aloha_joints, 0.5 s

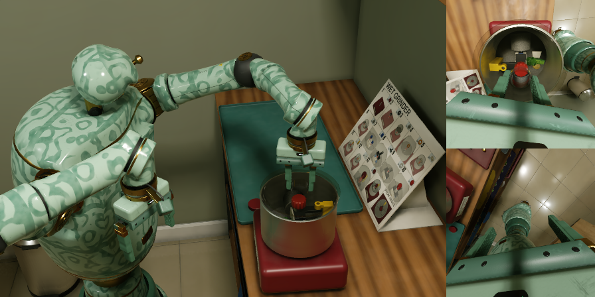R joints 161 55 -122 132 163 -105 116, 312 -229 327, 1 0 -100, -29 -96 0, 110. L joints 115 19 -97 74 144 -114 10, 550 99 266, 0 0 -100, -99 -14 0, 43. Torso joints 321. Base. Camera 767 -914 1091, -31 76 -57, 94 34 -6
[2.014, 0.332, -1.697, 1.285, 2.521, -1.996, 0.172, 0.39, 2.814, 0.960, -2.122, 2.303, 2.838, -1.830, 2.022, 1.00, 0.321, 0.000, 0.000, 0.000]

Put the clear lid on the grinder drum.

[2.009, 0.348, -1.698, 1.310, 2.512, -1.987, 0.176, 0.31, 2.814, 0.960, -2.122, 2.304, 2.838, -1.829, 2.022, 1.00, 0.321, 0.000, 0.000, 0.000]
